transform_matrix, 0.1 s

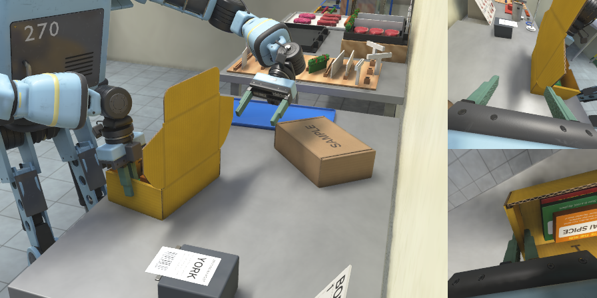R 452 -73 53, 20 4 -98, -20 98 -1, 9. L 533 270 160, 15 -85 -50, -98 -18 2, 90. Base. Camera 1294 -691 659, -60 67 -44, 73 68 2
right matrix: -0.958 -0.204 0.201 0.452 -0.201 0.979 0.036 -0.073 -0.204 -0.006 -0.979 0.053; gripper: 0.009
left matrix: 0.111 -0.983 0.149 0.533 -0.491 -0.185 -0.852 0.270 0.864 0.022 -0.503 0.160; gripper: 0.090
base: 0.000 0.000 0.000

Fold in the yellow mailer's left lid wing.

right matrix: -0.957 -0.207 0.203 0.452 -0.203 0.978 0.038 -0.073 -0.206 -0.005 -0.979 0.049; gripper: 0.007
left matrix: 0.106 -0.983 0.152 0.529 -0.500 -0.185 -0.846 0.237 0.859 0.014 -0.511 0.159
base: 0.000 0.000 -0.001
